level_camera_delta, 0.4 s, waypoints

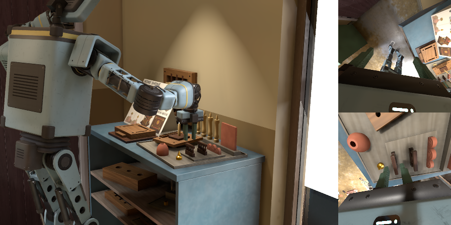R 94 511 1875, 0 100 1, 89 0 46, 30. L -548 188 2415, 0 100 0, 99 0 -17, 110. Base. Camera 610, 0 21 98, 100 0 0

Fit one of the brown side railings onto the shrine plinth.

R502545495499502499500 L500500500
